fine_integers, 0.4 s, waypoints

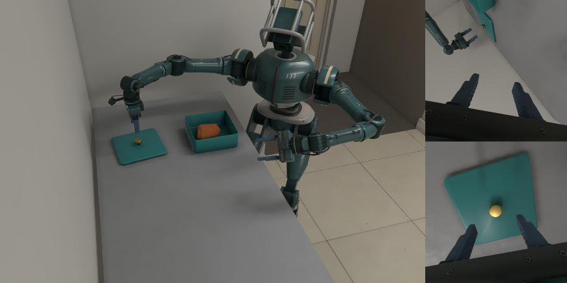R 545 -507 122, -1 -1 -100, -68 -73 1, 70. L 573 91 209, 23 -92 -30, 64 38 -66, 60. Base. Camera 1714 448 1131, -72 -35 -60, -44 90 0
54498,-50727,12210,29128,-11483,-66,7009,57258,9083,20869,5835,20650,-13617,5990,0,0,0

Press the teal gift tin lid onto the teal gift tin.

54356,-50485,6188,29138,-11476,-55,4872,57267,9049,20874,5836,20652,-13615,5990,7,-17,5
